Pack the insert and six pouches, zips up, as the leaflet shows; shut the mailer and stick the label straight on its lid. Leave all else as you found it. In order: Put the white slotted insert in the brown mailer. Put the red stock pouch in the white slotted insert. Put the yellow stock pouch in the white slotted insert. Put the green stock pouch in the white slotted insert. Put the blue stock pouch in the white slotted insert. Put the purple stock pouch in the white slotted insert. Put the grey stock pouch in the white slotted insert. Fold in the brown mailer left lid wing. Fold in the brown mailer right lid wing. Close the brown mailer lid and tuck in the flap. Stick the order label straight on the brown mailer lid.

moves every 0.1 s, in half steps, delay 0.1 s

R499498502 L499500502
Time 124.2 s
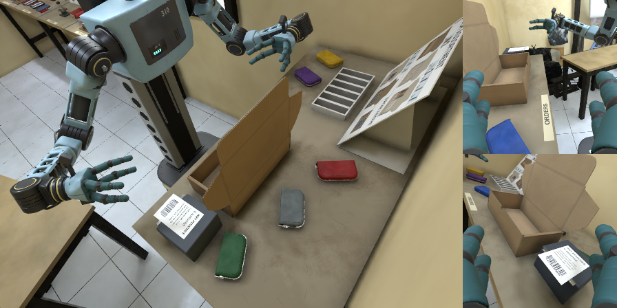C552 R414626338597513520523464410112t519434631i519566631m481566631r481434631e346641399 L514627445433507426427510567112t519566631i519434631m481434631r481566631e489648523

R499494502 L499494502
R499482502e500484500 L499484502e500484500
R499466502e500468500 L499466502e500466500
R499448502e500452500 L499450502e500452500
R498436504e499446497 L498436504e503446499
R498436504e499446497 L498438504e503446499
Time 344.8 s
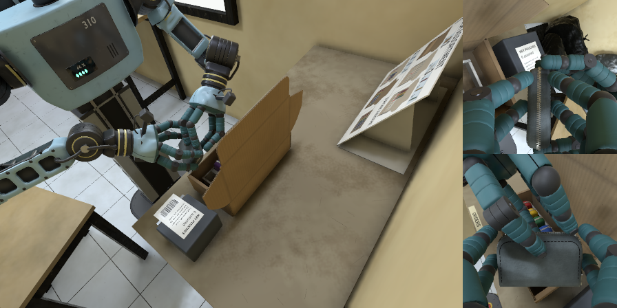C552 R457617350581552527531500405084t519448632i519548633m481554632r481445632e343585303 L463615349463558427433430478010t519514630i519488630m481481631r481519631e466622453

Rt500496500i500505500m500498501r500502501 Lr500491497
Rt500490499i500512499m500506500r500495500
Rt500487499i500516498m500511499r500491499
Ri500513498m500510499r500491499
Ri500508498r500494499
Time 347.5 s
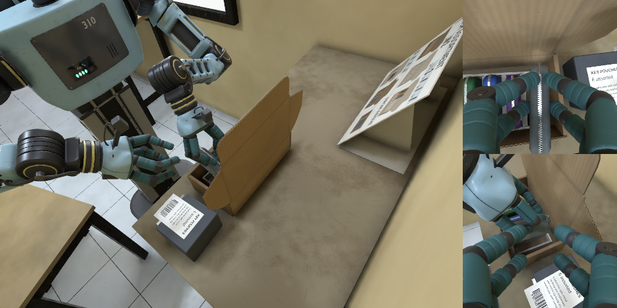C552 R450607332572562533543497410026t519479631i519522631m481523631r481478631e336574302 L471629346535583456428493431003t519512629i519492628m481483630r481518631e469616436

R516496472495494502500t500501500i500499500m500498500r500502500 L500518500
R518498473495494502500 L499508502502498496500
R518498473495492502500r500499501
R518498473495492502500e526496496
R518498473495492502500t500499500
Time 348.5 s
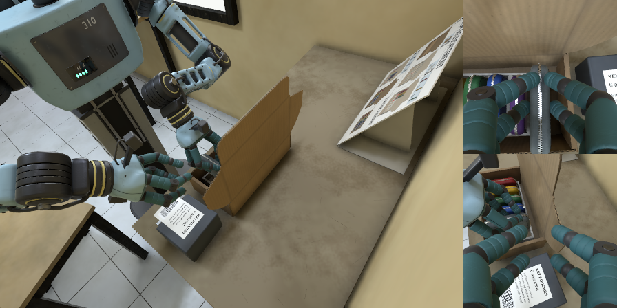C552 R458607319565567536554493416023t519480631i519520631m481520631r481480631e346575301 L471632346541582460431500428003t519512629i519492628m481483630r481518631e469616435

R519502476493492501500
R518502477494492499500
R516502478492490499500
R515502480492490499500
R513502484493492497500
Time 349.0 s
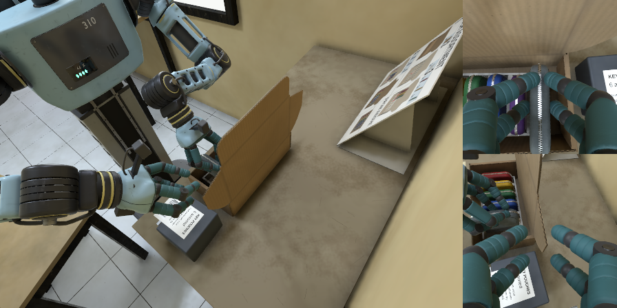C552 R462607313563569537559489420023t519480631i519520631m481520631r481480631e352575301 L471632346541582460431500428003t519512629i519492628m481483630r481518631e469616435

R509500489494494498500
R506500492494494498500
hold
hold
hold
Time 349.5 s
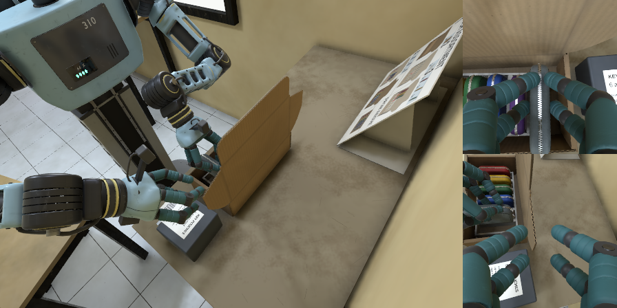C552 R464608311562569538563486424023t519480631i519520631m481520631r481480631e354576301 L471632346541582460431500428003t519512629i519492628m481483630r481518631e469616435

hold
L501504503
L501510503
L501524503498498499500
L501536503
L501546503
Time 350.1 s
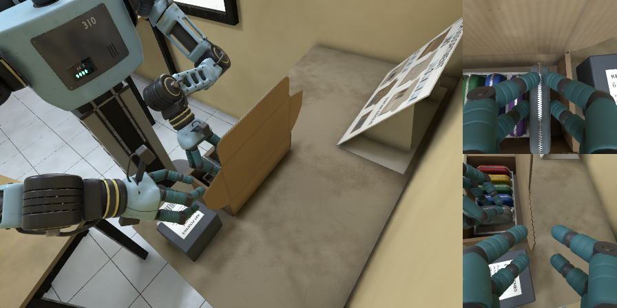C552 R464608311562569538563485424023t519480631i519520631m481520631r481480631e354576301 L471636346542582460431500427003t519512629i519492628m481483630r481518631e469617437

L501552503
L498550504
L498546504e496506514
L497538501
L497530501
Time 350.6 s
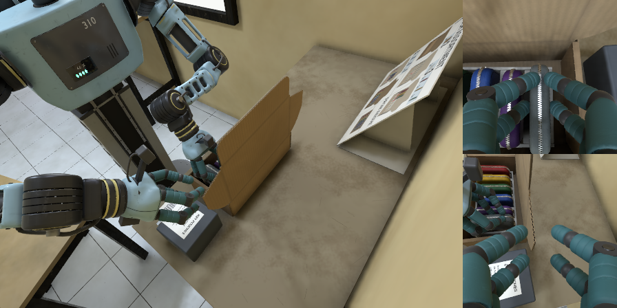C552 R464608311562569538563485424023t519480631i519520631m481520631r481480631e354576301 L471646346542581460431500427003t519512629i519492628m481483630r481518631e467619440

L496518498t500503500i500497500m500506498r500495498
L496508498t500507501i500490502m500499500r500500499
Lt500509502i500486503m500496501r500504501
Lt500507502m500495501r500504501
L499494502t500504501m500495501
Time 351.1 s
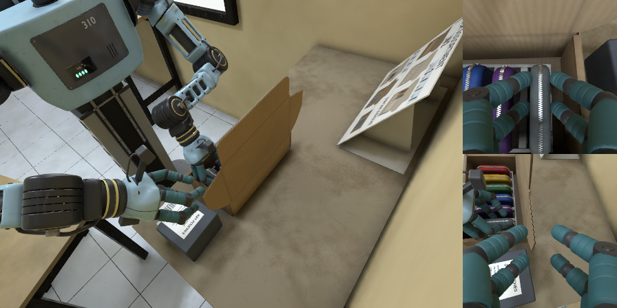C552 R464608311562569538563485424023t519480631i519520631m481520631r481480631e354576301 L470648345542581460431500427023t519520631i519481631m481481631r481520631e466620440

L499486502r500503500
L499466502m500496500r500503500
L501444503t500499500i500501500m500501500r500499500
L508428508499506497500t500496499i500506498m500507498r500492498
L515424515499514497500t500498500i500501500m500503500r500497500e530478506
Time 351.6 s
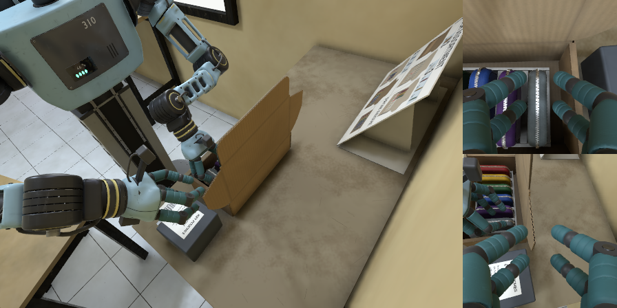C552 R464608311562569538563485424023t519480631i519520631m481520631r481480631e354576301 L471641345542581459431499428024t519520631i519480631m481479631r481521631e467619438

L530434531497526497500t500497499i500505499m500504499r500496499e543476536
L543444542496534494500t500501501i500498501m500499501r500502501e550474565
L557456555494542493500e552472592
L562460564494546493500e548464610
L567462572494548493500i500499500e545456624
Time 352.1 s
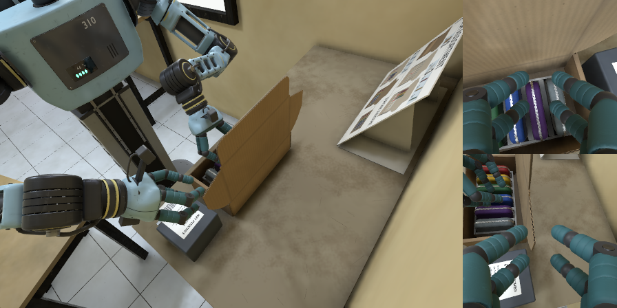C552 R464608311562569538563485424023t519480631i519520631m481520631r481480631e354576301 L480629353533578448415501447024t519520632i519480631m481480631r481520631e477613452

L569460578492548492500e538444630
L571458583493550491500
L572456585495550491500t500500499
L575456589494550493500
L579456590494548493500
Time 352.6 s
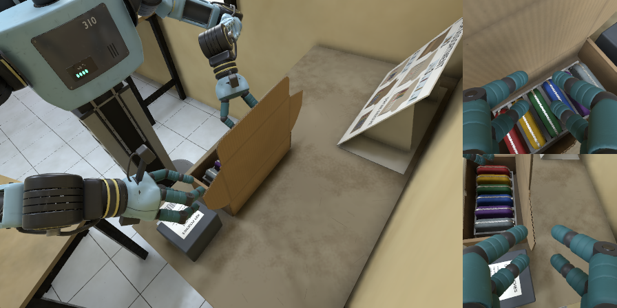C552 R464608311562569538563485424023t519480631i519520631m481520631r481480631e354576301 L494621370516575436402505480024t519520631i519480631m481480631r481520631e484599479

L582456592494548493500
L587456592494548493500
L590456589494548493500
L593458582493548495500
L595462572493548495500
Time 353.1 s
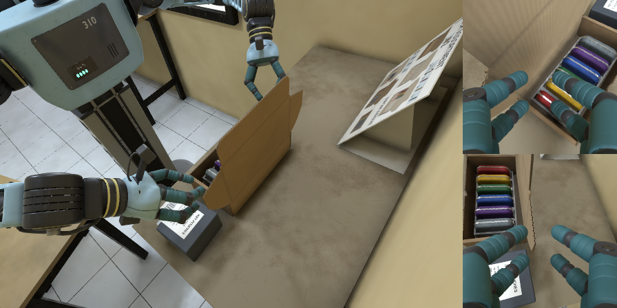C552 R464608311562569537563485424023t519480631i519520631m481520631r481480631e354576301 L512612388496572431402509515024t519520631i519480631m481480631r481520631e482583495

L597468559493550495500
L597476537493550495500
L591488515495548496500
L576496496497540497500
L557502483499532497500
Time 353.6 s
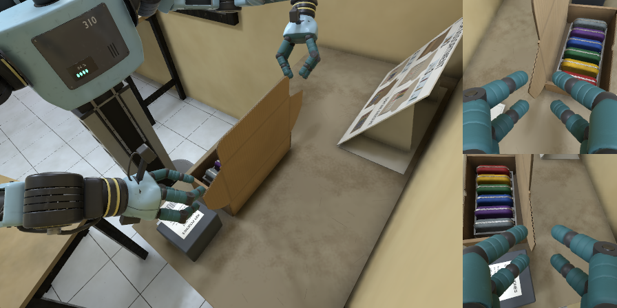C552 R464608311562569537563485424023t519480631i519520631m481520631r481480631e354576301 L532607395475569432413514546024t519520631i519480631m481480631r481520631e489588480

L531502483501520498500
L512502488
hold
hold
hold
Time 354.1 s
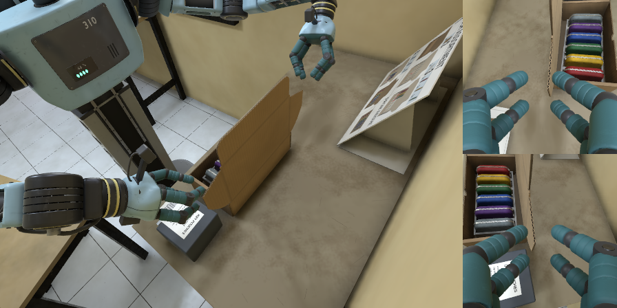C552 R464608311562569537563485424023t519480631i519520631m481520631r481480631e354576301 L536608393469569434417514554024t519520631i519480631m481480631r481520631e492588471

hold
hold
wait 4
Le498518480
L496498498e495532467
Le492540457
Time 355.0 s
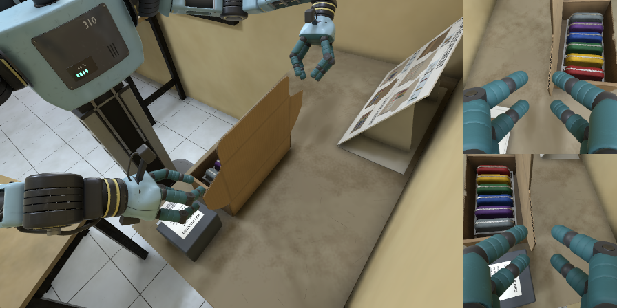C552 R464608311562569537563485424023t519480631i519520631m481520631r481480631e354576301 L537608393470569435417515554024t519520631i519480631m481480631r481520631e491590469

Le490540452
L497500501
Le494518473
hold
hold
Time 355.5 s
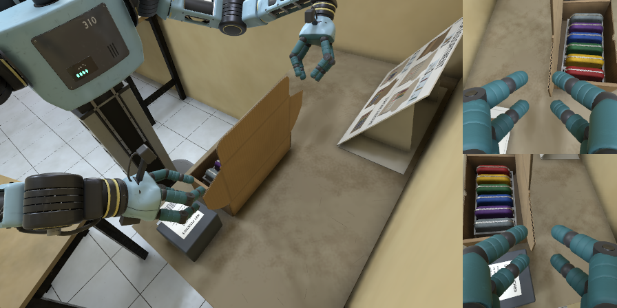C552 R464608311562569537563485424023t519480631i519520631m481520631r481480631e354576301 L537608393469569434417514554024t519520631i519480631m481480631r481520631e490596463

hold
hold
L496498500
R499500502502500501500 L493500497
R503508508 L487506490
R511516516501500503500 L481514483502500501500
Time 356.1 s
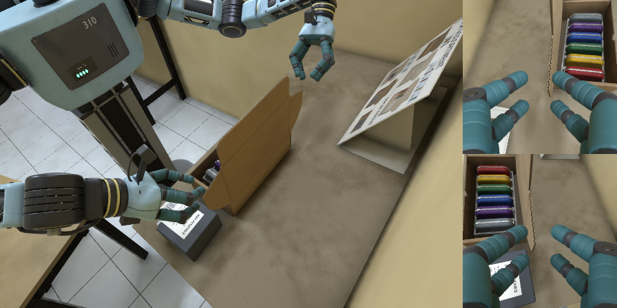C552 R464608311561569538563486424023t519480631i519520631m481520631r481480631e354576301 L536608392470569435417514554024t519520631i519480631m481480631r481520631e489596463

R521528527 L472526473
R528534536t500505500i500496500m500495500r500506500 L465536465t500496500i500505500m500506500r500494500
R529538539 L464538463
R527534538t500505500i500496500m500495500r500506500 L467536466t500496500m500506500r500494500
R519526528t500505500i500496500m500495500r500506500 L474524476t500496500i500505500m500506499r500494499
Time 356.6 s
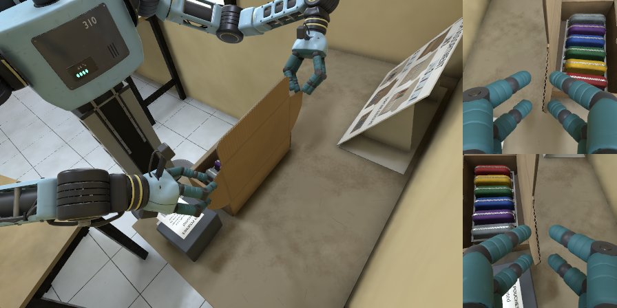C552 R470615317561570538563487424015t519485631i519516631m481516631r481485631e360579302 L530615385469570435417513554016t519516631i519484631m481485631r481515631e487601462

R512516518t500505500i500496500m500495500r500506500 L483514484t500496500i500505500m500506500r500494500
Rt500505500i500496500m500495500r500506500 L490506493t500496500i500505500m500505500r500495500
R500502504t500505500i500496500m500495500r500506500 Lt500496500i500505500m500505500r500495500
R498500504502502501500t500505500i500496500m500495500r500505500e504494500 L496500500499498502500t500496500i500505500m500505500r500501500
R497500503502504501500t500505500i500496500m500499500 L495498502501494503500t500496500i500505500m500505500
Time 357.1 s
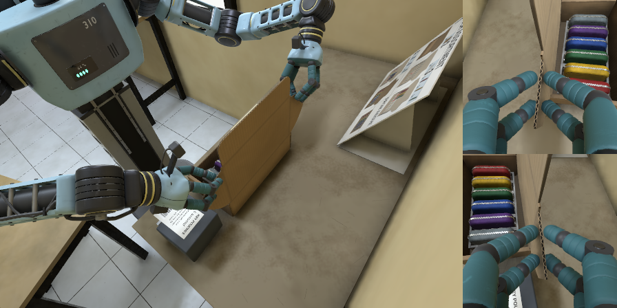C552 R472617320561570538563487423002t519492631i519511631m481510632r481493632e361580302 L528617383469570435417513554003t519510631i519491631m481492631r481509631e486603462

R495498507505514504500t500501500i500495500r500500499 L492498503504486506500t500498500i500505500m500500499
R493498510508524508500t500503498i500496498m500493497r500506497 L488498503507476509500t500497499i500505498m500506497r500491497
R489498515511534509500t500506496i500490495m500486494r500512494 L484500506508468512500t500493496i500510494m500512494r500485494
R488498517514540513500t500511495i500485492m500481491r500517492 L480498507509460515500t500490495i500514492m500517491r500483492
R488498519516542513500m500481491r500515492 L477498508511458516500r500486493
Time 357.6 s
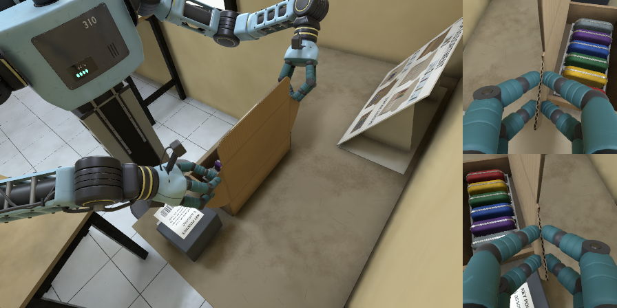C552 R471617321563571531549495413000t518494630i519508630m481510632r481496630e359577302 L526617384476571434408506539000t518509630i519494630m481493631r481507630e483606466

R489498519517544512500r500514493 L478498506510456517500r500487494
R491498520518546510500 L479498504509456519500
R493498521518546508500t500510495 L478498501507454520500
R495498522521546507500 L477498499504454521500
R497498523522546505500e504494500 L477498499501454522500
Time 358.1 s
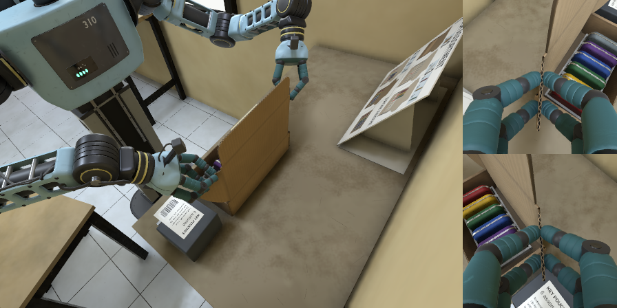C552 R469617325566573519518509402000t518494631i519508630m481510631r481496631e357575301 L523617385489573433401491507000t518509630i519495630m481493631r481507630e479609471

R499500522521546502500 L476498496499454522500
R499500522521544502500 L476498494498456521500
R502500520522544501500 L477498492495456522500
R502500520521544496500 L478500491493456521500
R505500519520546493500i500488494 L481500489491454520500
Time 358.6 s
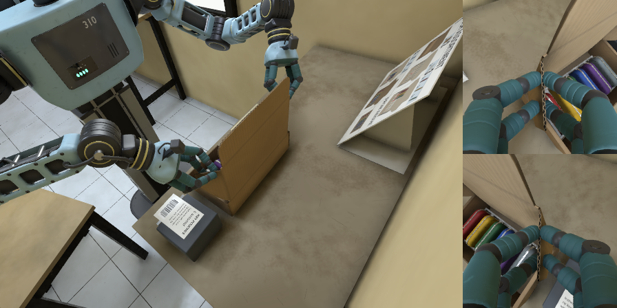C552 R470617328569572507486524404000t518494631i519507630m481509631r481495631e358576301 L519617385501571430406477475000t518509630i519495630m481493630r481508631e474613475

R505502519521546492500 L479500489489456519500i500511495m500516493r500486493
R503504523517542490500 L477502492487458516500
R496508524513538486500 L473506497484464511500
R482516531504528480500i500490496e492556514 L464514508480472502500
R468524539496518474500e472574519 L454522521475482492500
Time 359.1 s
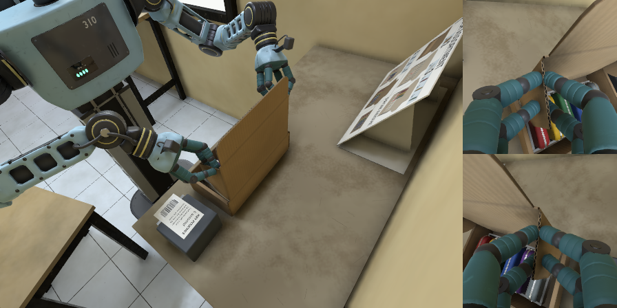C552 R470618333575565493462535414000t518493631i519507629m481509631r481494632e359582303 L515618384516565426420465452000t518510631i519495629m481493631r481508631e465620477

R454536546488510471500m500483492r500517491e455594529 L445536533474492484500i500510495r500484491
R449548548484504471500e442604538 L441546540474498480500
R447558547485498474500e432602547 L443558541477502482500i500508497m500516492
R451568544486496477500i500493498e427596553 L448568539479506482500
R457576538483494478500i500495499m500482491e425588563 L455578535482508481500i500506499m500518491
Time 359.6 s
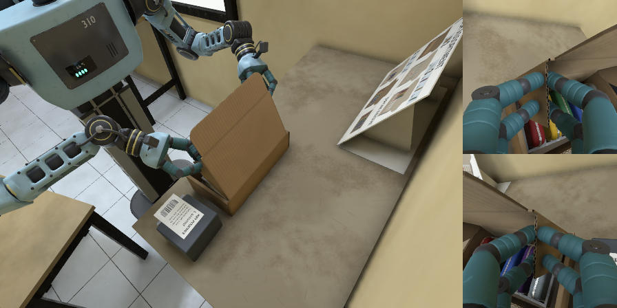C552 R460625341587547484466533412000t518492631i519505627m481510631r481494632e347602310 L505625392526546415416467456000t518510631i519497627m481492631r481508631e439625490

R463580534482494477500e423584573 L461582529481508479500
R471572527479494478500e427574578 L470576524482506477500
R478566521481494483500t500509496i500496500m500486494r500513493e439562576 L478568517485504480500t500492497i500504500m500513494r500488494
R488548512487496490500t500503499i500499500m500495498r500505498e457544560 L487550510492504488500t500497499i500501500m500505498r500496498
R495530507t500499500i500501500m500501500r500499500e474526541 L494532504496502494500t500501500i500499500m500499500r500501500
